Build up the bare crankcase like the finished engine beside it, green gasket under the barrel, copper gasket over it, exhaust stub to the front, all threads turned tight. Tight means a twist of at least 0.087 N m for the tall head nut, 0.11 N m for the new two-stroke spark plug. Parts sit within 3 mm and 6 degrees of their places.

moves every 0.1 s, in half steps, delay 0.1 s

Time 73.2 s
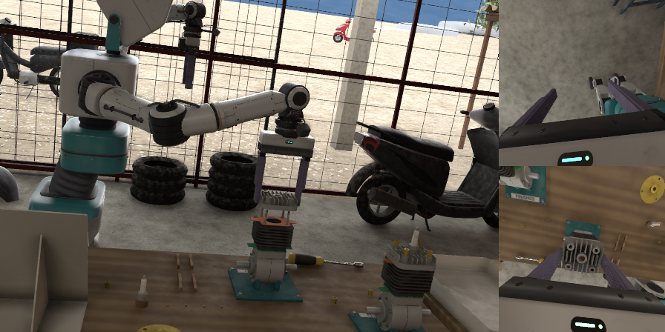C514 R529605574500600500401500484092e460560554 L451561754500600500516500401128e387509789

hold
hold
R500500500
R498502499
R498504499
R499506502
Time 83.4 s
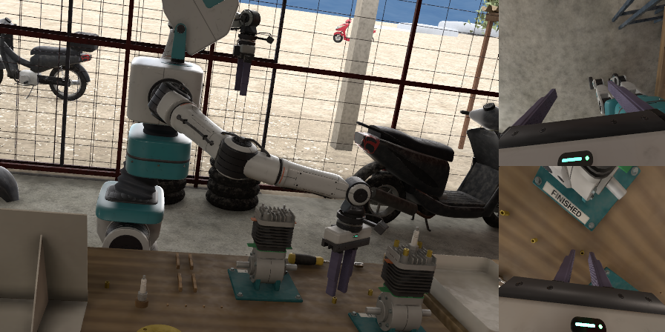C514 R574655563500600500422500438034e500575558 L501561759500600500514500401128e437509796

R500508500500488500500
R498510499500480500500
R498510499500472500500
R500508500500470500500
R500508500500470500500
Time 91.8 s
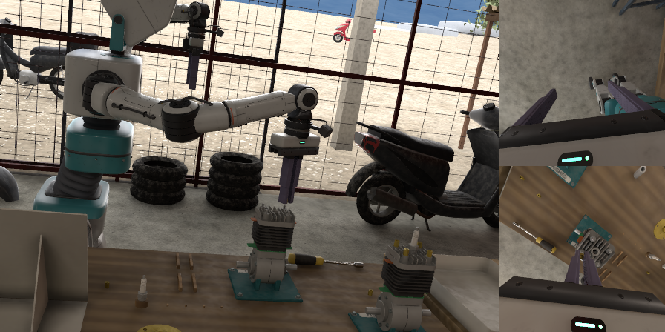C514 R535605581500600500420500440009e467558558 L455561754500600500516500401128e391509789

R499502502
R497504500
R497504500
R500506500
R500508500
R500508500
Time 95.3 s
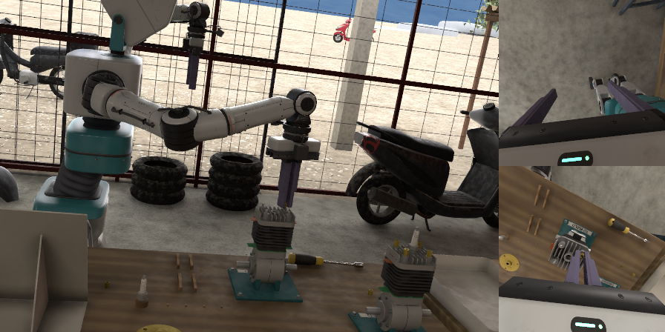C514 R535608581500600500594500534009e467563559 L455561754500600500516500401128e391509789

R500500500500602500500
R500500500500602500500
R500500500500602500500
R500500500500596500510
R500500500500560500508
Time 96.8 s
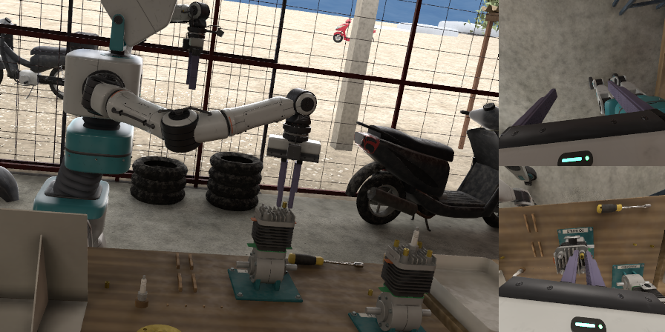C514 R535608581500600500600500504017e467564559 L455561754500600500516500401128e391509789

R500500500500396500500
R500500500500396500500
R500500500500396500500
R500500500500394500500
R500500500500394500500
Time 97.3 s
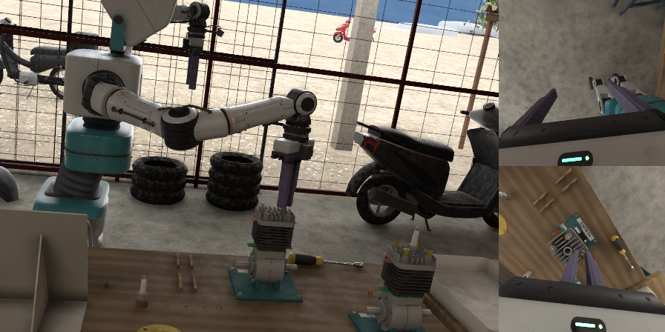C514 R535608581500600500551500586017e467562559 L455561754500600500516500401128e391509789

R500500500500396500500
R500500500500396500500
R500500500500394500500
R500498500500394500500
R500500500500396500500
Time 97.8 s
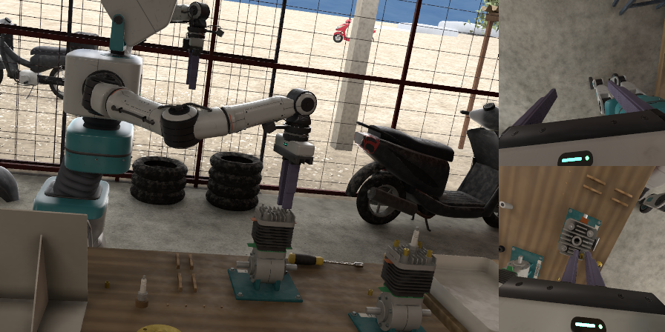C514 R535608581500600500454500589017e466561558 L455561754500600500516500401128e391509789

R500500500500396500500
R500500500500396500500
R500500500502396501500
R500500500502394501500
R500500500500394500500
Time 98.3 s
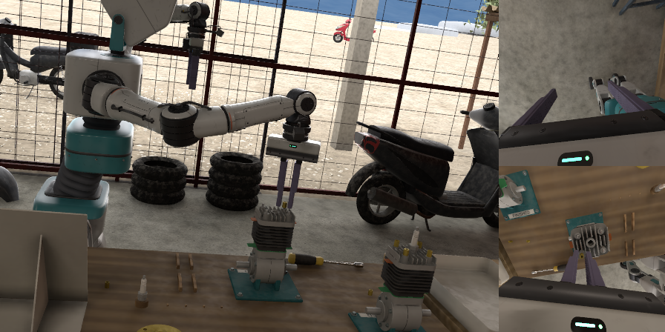C514 R535608581500600500400500509017e466560558 L455561754500600500516500401128e391509789

R500500500498396499500
R500500500500396500500
R500500500500396500500
R500500500500402500483
R500500500500438500500
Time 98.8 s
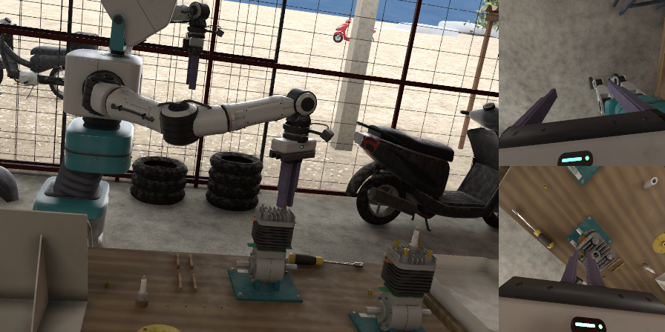C514 R535608581500600500439500421017e466560558 L455561754500600500516500401128e390509789

R500500500500476500500
hold
hold
hold
hold
R500500500500546500500
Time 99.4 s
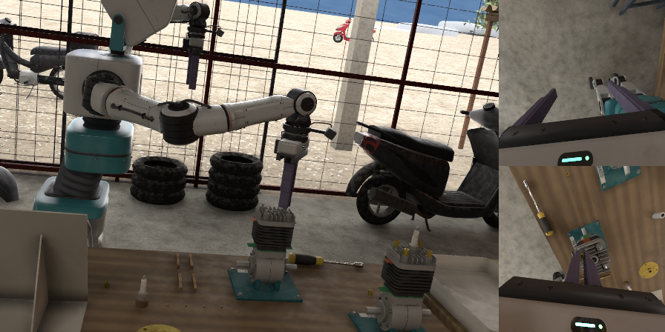C514 R535608581500600500464500407009e466559558 L455561754500600500516500401128e391509789

R500500500500590500500
R500500500500604500500
R500500500500604500500
R500500500500604500500e498498499
R500500500500606500500
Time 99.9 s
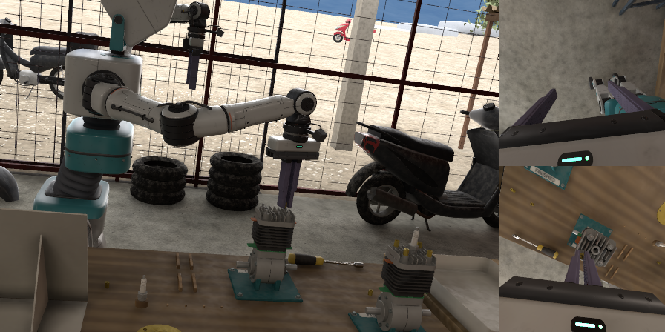C514 R535608581500600500406500465009e466560558 L455561754500600500516500401128e390509789

R500500500500606500500
R500500500500606500500
R500500500500606500500
R500500500500604500500
R500500500500604500500
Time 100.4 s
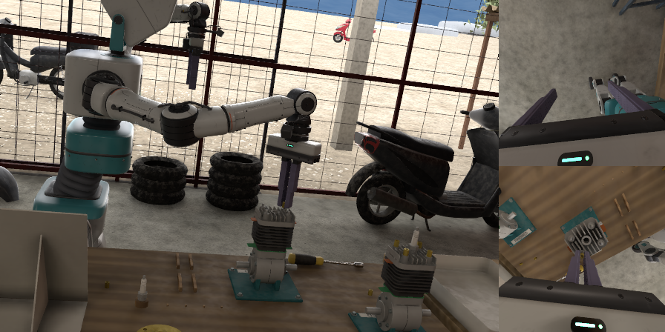C514 R535608581500600500421500561009e466560558 L455561754500600500516500401128e390509789

R500500500500606500500
R500500500500606500500
R500500500500604500500
R500500500500604500500
R500500500500606500500
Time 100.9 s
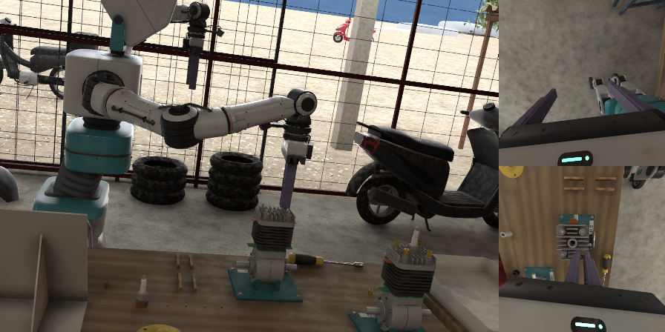C514 R535608581500600500508500600009e467562558 L455561754500600500516500401128e390509789

R500500500500606500500
R499500502500604500500
R499500502500604500500
R499500502500606500500
R500500500500606500500
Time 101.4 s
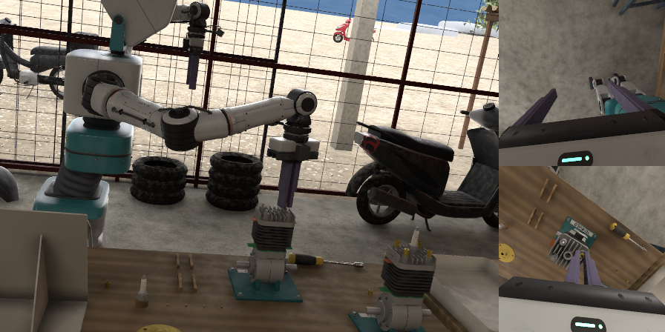C514 R535608581500600500589500546009e467563559 L455561754500600500516500401128e391509789

R500500500500604500500
R500500500500604500500
R500500500500606500500e498498499
R502500501500606500500
R502500501500598500510
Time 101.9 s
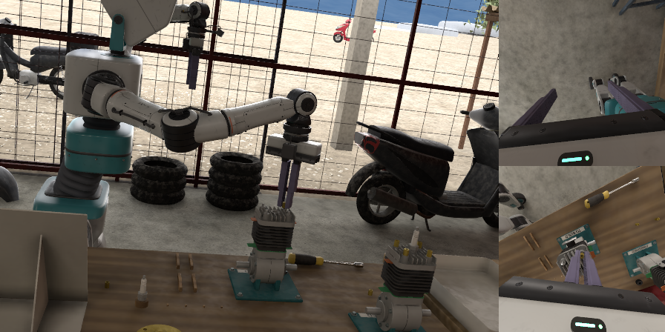C514 R535608581500600500586500449009e467564559 L455561754500600500516500401128e390508789

R502500501500560500508
R500500500500520500500
R500500500
R500500500500492500500
R500500500500456500500
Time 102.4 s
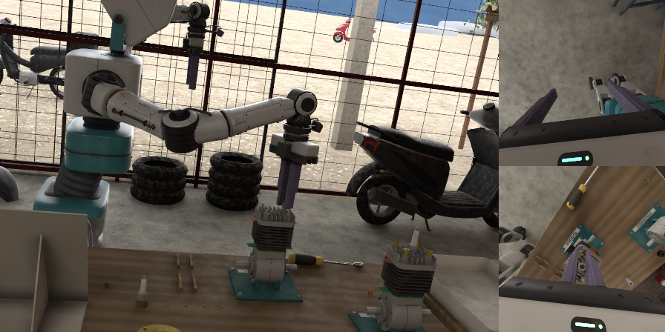C514 R535608581500600500563500422017e467564559 L455561754500600500516500401128e390508789

R500500500500416500500
R500500500500398500500
R500500500500396500500
R500500500500396500500
R500500500500396500500
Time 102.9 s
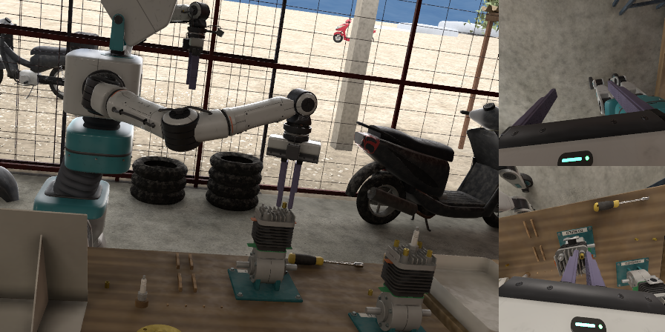C514 R535608581500600500600500493017e467563559 L455561754500600500516500401128e390508789

R500500500500394500500
R498500499500394500500
R498500499501396498500
R500500500501396498500
R502500501500394500500
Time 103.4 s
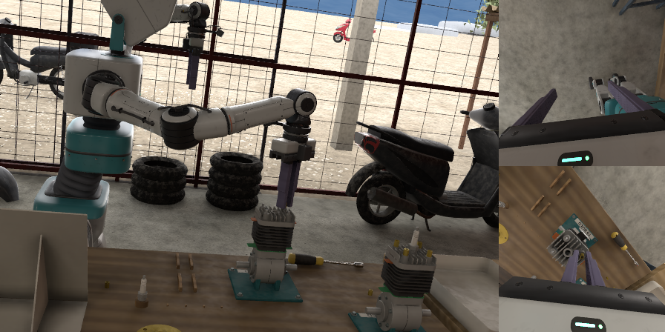C514 R535608581500600500560500580017e466562558 L455561754500600500516500401128e390508789

R502500501500394500500
R500500500500396500500
R500500500500396500500
R500500500500396500500
R500500500500396500500
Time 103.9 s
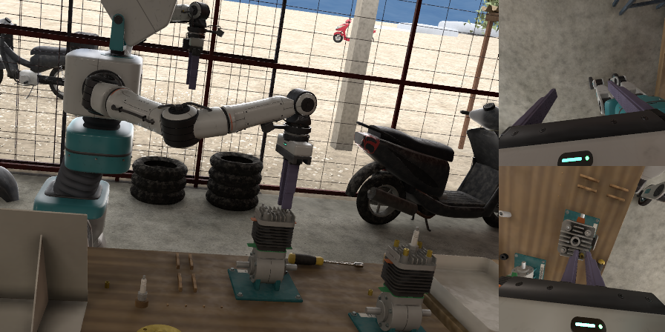C514 R535608581500600500464500593017e466561558 L455561754500600500516500401128e390508789

R500500500500394500500
R500500500500394500500
R500500500500396500500
R500500500500396500500
R500500500500396500500
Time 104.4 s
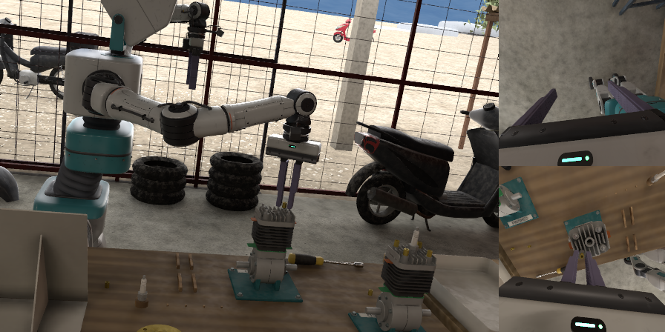C514 R535609581500600500402500520017e466560558 L455561754500600500516500401128e390508789

R500500500500394500500
R500498500500394500500
R500500500500396500500
R500500500500396500500
R500500500500402500483
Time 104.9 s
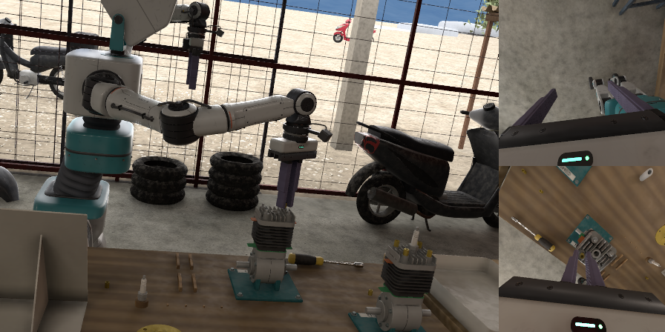C514 R535608581500600500431500428017e466559558 L455561754500600500516500401128e390508789

R500500500500438500500
R500500500500478500500
hold
R500500500500500500500
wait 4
R500500500500544500500
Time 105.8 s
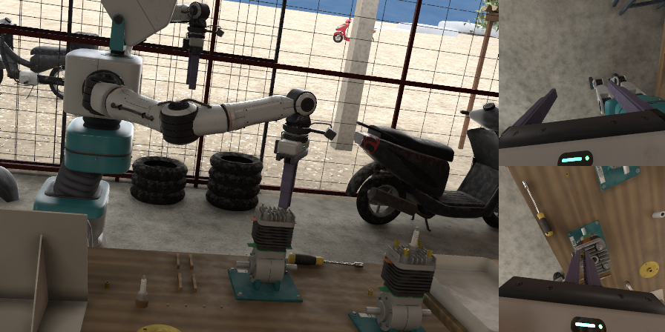C514 R535608581500600500463500407009e466559557 L455561754500600500516500401128e390508789

R500500500500588500500
R500500500500604500500
R500500500500606500500
R500500500500604500500
R500500500500604500500
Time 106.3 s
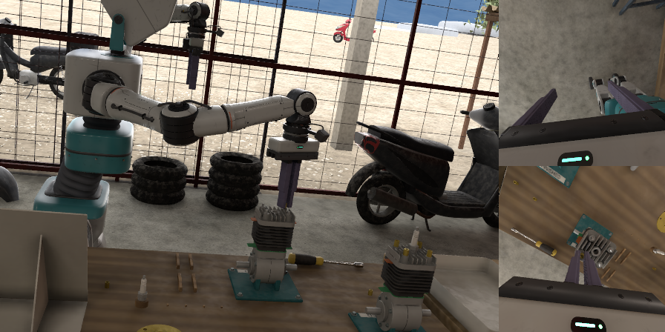C514 R535608581500600500410500456009e466560558 L455561754500600500516500401128e390508789

R500500500500606500500
R500500500500606500500
R500500500500604500500
R500500500500604500500
R500500500500604500500
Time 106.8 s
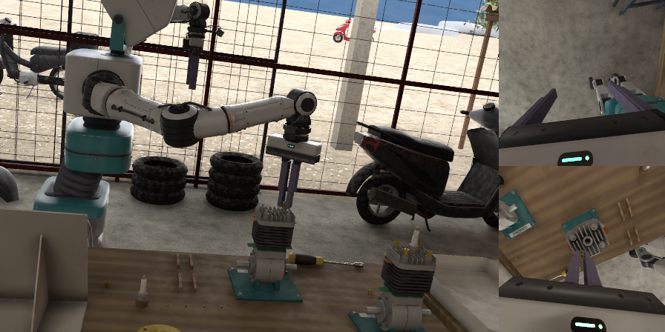C514 R535608581500600500415500552009e466561558 L455561754500600500516500401128e390508789

R500500500500606500500e498498499
R500500500500606500500
R500500500500604500500
R500500500500604500500
R500500500500606500500
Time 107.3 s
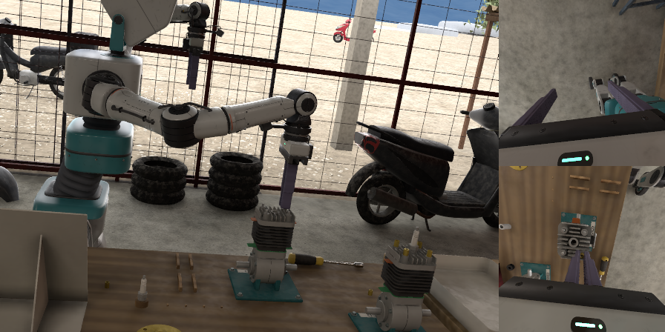C514 R535609581500600500498500600009e467561558 L455561754500600500516500401128e391509789

R500500500500606500500
R499500502500604500500
R499500502500604500500
R499500502500604500500
R499500502500604500500
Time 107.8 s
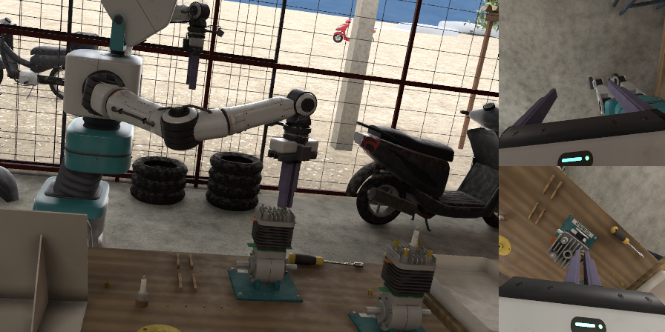C514 R535609581500600500584500555009e467562559 L455561754500600500516500401128e391509789

R500500500500606500500
R500500500500606500500
R500500500500604500500
R500500500500604500500
R502500501500598500510
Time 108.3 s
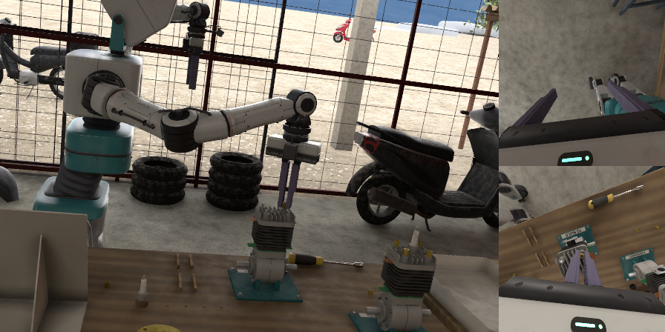C514 R535609581500600500591500459009e467564559 L455561754500600500516500401128e390509789

R502500501500560500508
R502500501500520500500
R500500500
R498500499500492500500
R498500499500456500500
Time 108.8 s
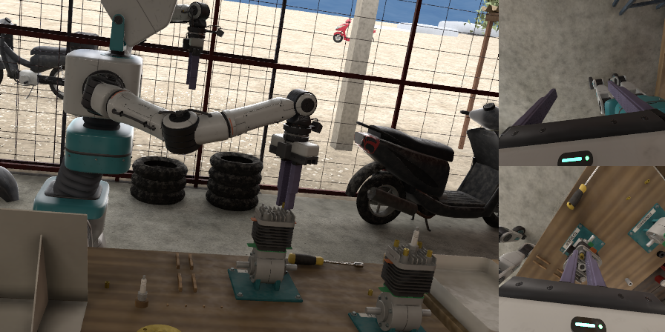C514 R535609581500600500562500422019e467565559 L455561754500600500516500401128e390509789

R500500500500416500500
R500500500500398500500
R500500500500396500500
R500500500500396500500
R500500500500396500500
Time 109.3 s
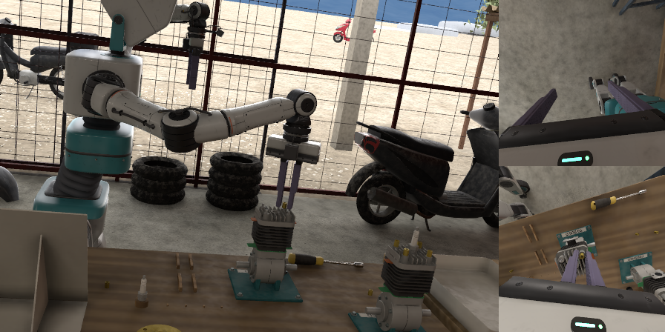C514 R535609581500600500599500484017e467564559 L455561754500600500516500401128e391509789

R500500500500394500500
R501500498500394500500
R500500500500396500500
R500500500500396500500
R500500500500394500500
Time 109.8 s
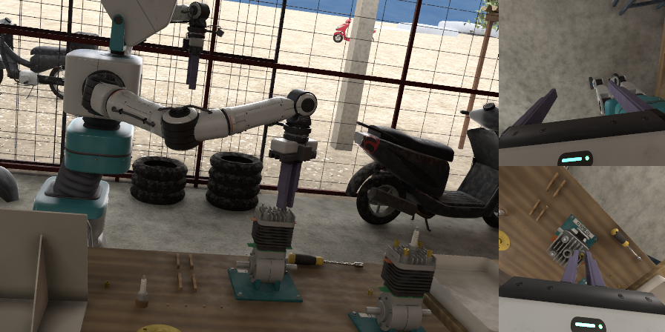C514 R535609581500600500567500575017e467562559 L455561754500600500516500401128e390509789

R500500500500394500500
R500500500500396500500
R500500500500396500500
R500500500500396500500
R500500500502396501500
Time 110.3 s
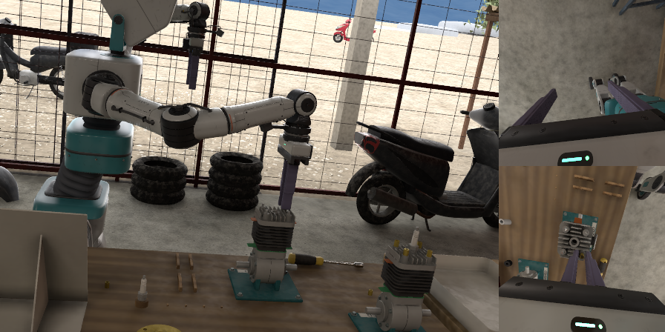C514 R535609581500600499473501596017e466561558 L455561754500600500516500401128e391509789

R500500500502394501500
R502500501500394500500
R500500500500396500500
R500500500500396500500
R500500500500396500500
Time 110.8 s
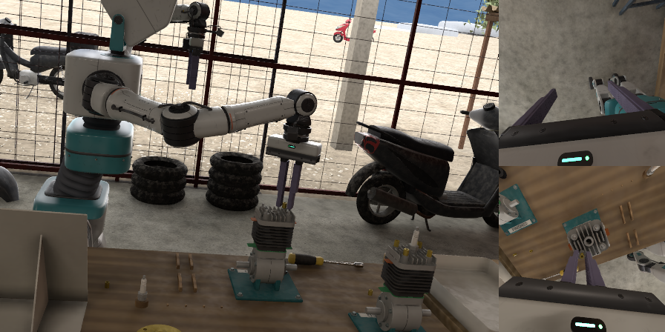C514 R535609581500600500404500528017e466561558 L455561754500600500516500401128e390509789

R500500500500394500500
R500498500500394500500
R500498500500396500500
R500500500500396500500
R500502500500402500483
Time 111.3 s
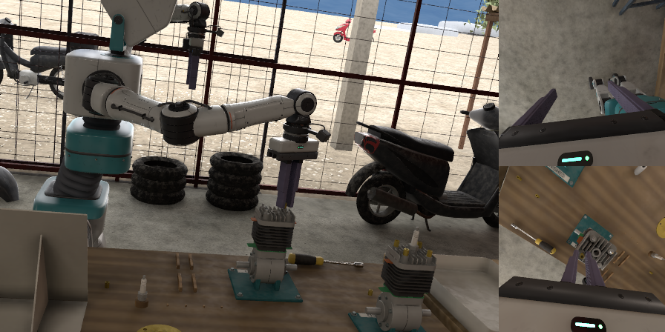C514 R535608581500600500425500434017e466560558 L455561754500600500516500401128e391509789

R500500500500438500500
R500500500500478500500
hold
hold
hold
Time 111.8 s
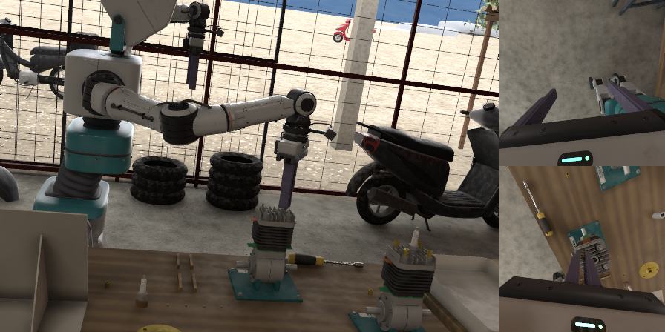C514 R535609581500600500463500407009e466559557 L455561754500600500516500401128e391509789

R500500500500500500500
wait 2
R500500500500544500500
R500500500500590500500
R500500500500604500500
R500500500500604500500
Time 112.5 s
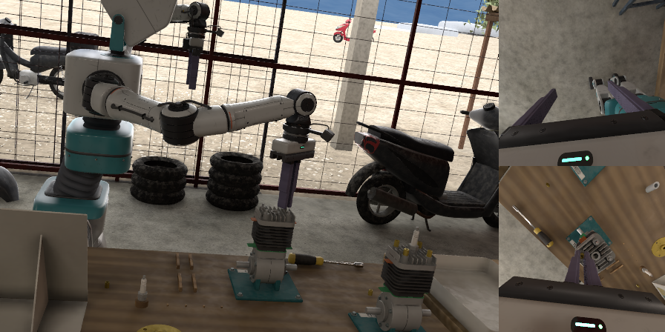C514 R535609581500600500428500431009e466560558 L455561754500600500516500401128e390509789

R500500500500604500500
R500500500500604500500e498496499
R500500500500606500500
R500500500500606500500
R500500500500604500500
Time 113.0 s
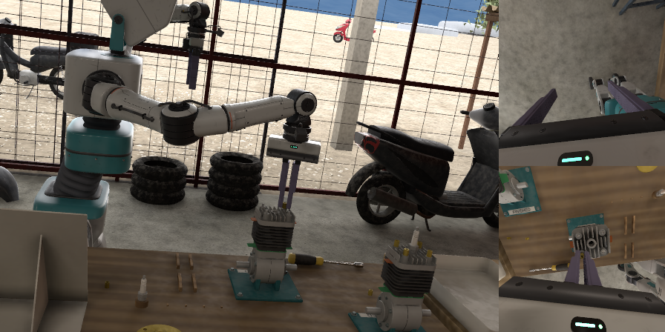C514 R535609581500600500403500524009e466560558 L455561754500600500516500401128e391508789

R500500500500604500500
R500500500500606500500
R500500500500606500500
R500500500500606500500
R500500500500604500500
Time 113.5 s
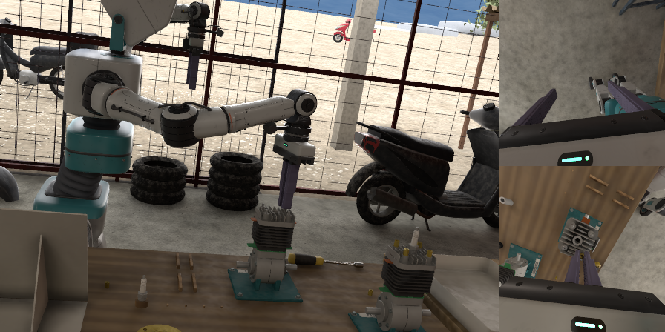C514 R535609581500600500469500595009e466561558 L455561754500600500516500401128e390508789

R500500500500604500500
R500500500500606500500
R500500500500606500500
R500500500500604500500
R500500500500604500500
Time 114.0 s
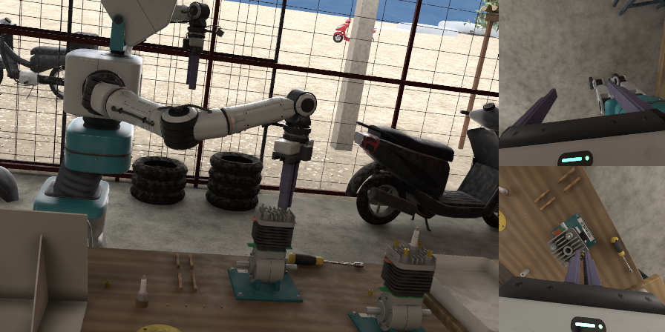C514 R535609581500600500563500577009e466562558 L455561754500600500516500401128e390508789

R500500500500606500500
R500500500500606500500
R500500500500604500500
R500500500500604500500
R500500500499606502500
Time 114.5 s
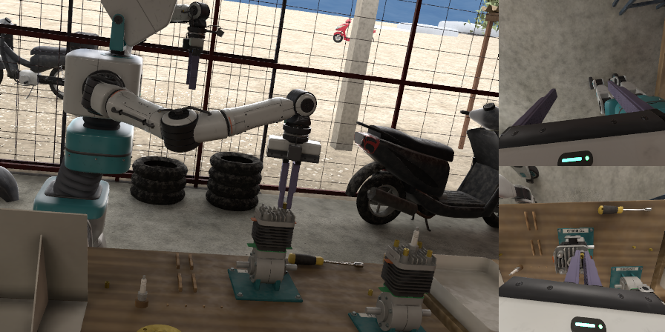C514 R535609581500600500599500488009e467563559 L455561754500600500516500401128e390508789

R500500500499606502500
R500500500500598500510
R500500500500560500508
R500500500500520500500
hold
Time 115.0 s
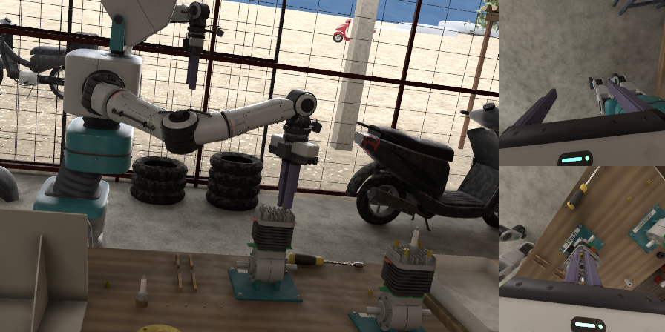C514 R535609581500600500563500422019e467565559 L455561754500600500516500401128e390508789

R500500500500492500500
R500500500500456500500
R500500500500418500500
R500500500500402500500
R500500500500398500500
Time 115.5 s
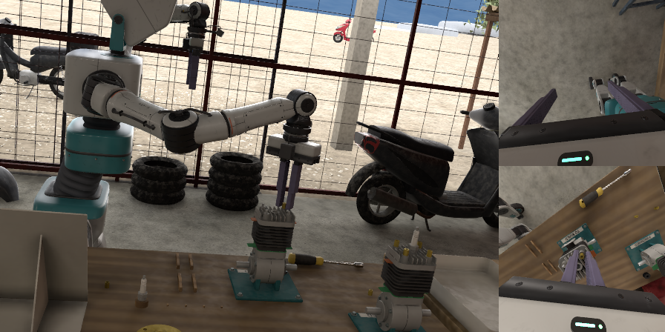C514 R535609581500600500589500454017e467564559 L455561754500600500516500401128e390508789

R500500500500398500500
R500500500500398500500
R500500500500398500500
R500500500500398500500
R500500500500398500500
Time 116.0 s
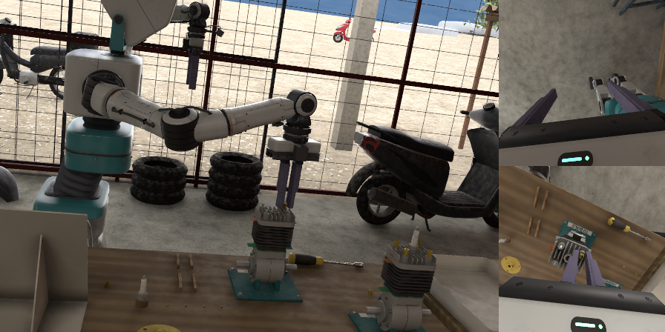C514 R535609581500600500588500548017e467563559 L455561754500600500516500401128e390508789

R500500500500398500500
R500500500500398500500
R500500500500398500500
R500500500500398500500
R500500500500398500500
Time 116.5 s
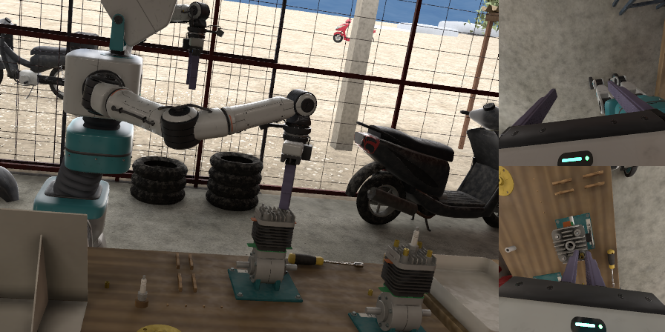C514 R535609581500600499509501600017e467562558 L455561754500600500516500401128e390508789

R500500500500398500500
R500500500502404501483
R500500500502440501500
R500500500500478500500
hold
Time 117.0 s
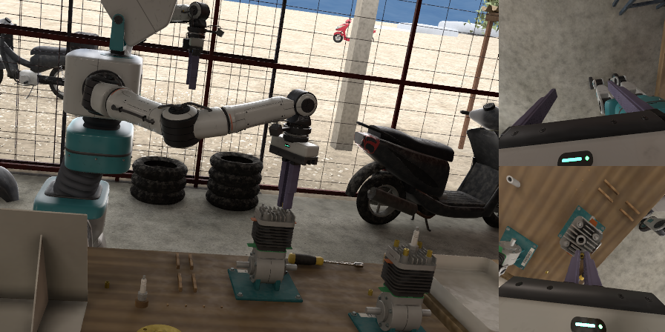C514 R535609581500600500438500578009e466561558 L455561754500600500516500401128e390508789

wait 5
R499500502
hold
hold
R499500502500540500500
R499500502500580500500
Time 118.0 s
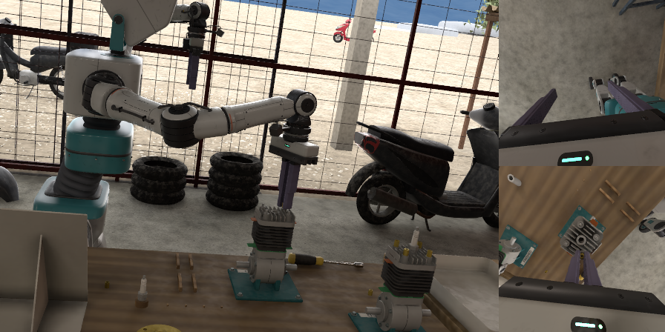C514 R535609581500600500441500581009e466561558 L455561754500600500516500401128e390508789

R499500502500594500500
R499500502500596500500
R499500502500598500500
R499500502500598500500
R499500502500596500500
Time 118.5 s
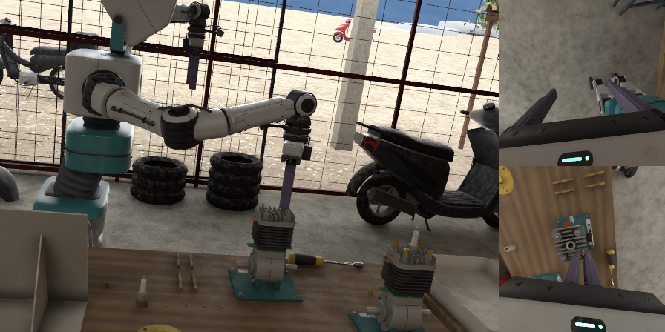C514 R535609581500600500526500596009e467562558 L455561754500600500516500401128e390508789

R499500502500596500500e497498497
R499500502500596500500
R499500502500596500500
R499500502500598500500
R499500502500598500500
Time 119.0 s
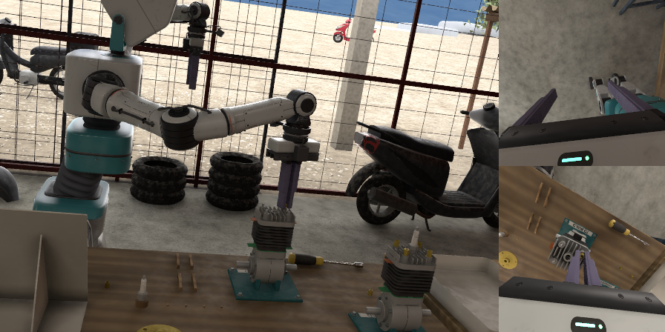C514 R535609581500600500593500538009e466562558 L455561754500600500516500401128e391509789

R499500502500596500500
R499500502500592500500
R499500502500576500500
R499500502500560500500
R499500502502554501500
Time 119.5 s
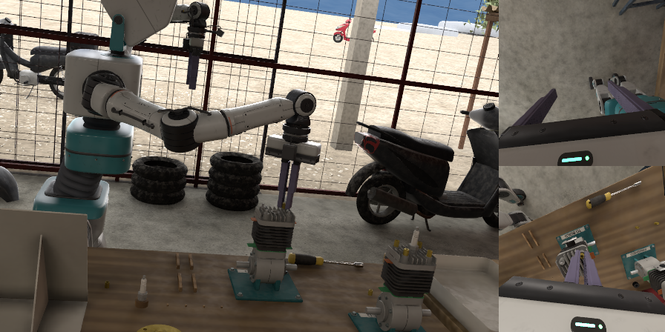C514 R535609581500600500591500458009e467564559 L455561754500600500516500401128e391509789

R499500502502548501500
R499500502500530500500
hold
hold
R499500502502500501510
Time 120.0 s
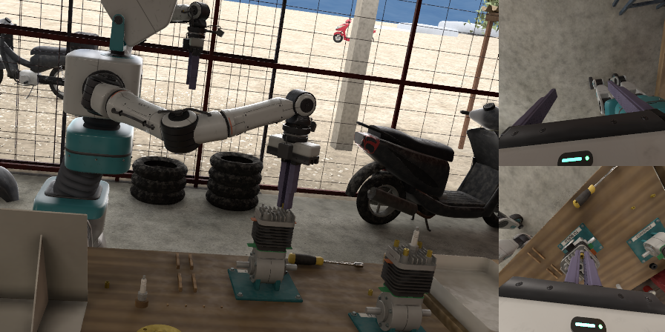C514 R535609581501600500575499434009e467564559 L455561754500600500516500401128e391509789

hold
hold
hold
hold
hold
